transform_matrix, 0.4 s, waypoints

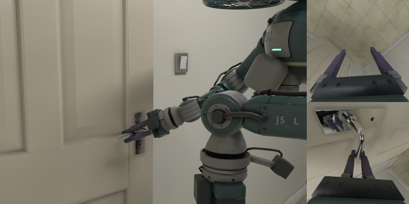R 472 -308 1015, 83 -36 -42, -29 38 -88, 17. L 312 273 964, 0 0 -100, 0 100 0, 80. Camera 434 715 1269, -4 -99 -14, -100 4 0
right matrix: -0.476 -0.287 0.832 0.472 -0.854 0.377 -0.359 -0.308 -0.210 -0.881 -0.424 1.015; gripper: 0.017
left matrix: -1.000 0.000 0.000 0.312 0.000 1.000 -0.001 0.273 0.000 -0.001 -1.000 0.964; gripper: 0.080

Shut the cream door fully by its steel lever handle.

right matrix: -0.348 -0.320 0.881 0.531 -0.911 0.336 -0.238 -0.389 -0.220 -0.886 -0.409 1.013; gripper: 0.000
left matrix: -1.000 0.000 0.000 0.312 0.000 1.000 0.000 0.274 0.000 0.000 -1.000 0.965
